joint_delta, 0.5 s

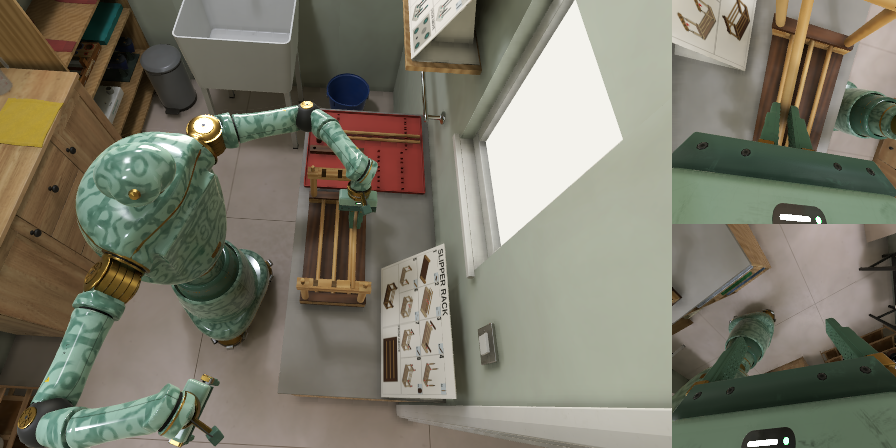R joints 139 76 -108 106 158 -139 84, 404 -424 310, 0 0 -100, 0 -100 0, 110. L joints 95 43 -74 85 129 -102 2, 573 195 220, 10 -34 -93, -95 -30 1, 12. Torso joints 304. Base. Camera 660 -317 1297, -12 41 -90, 94 35 3

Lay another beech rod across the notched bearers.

L485509507509487518488488 B500500500
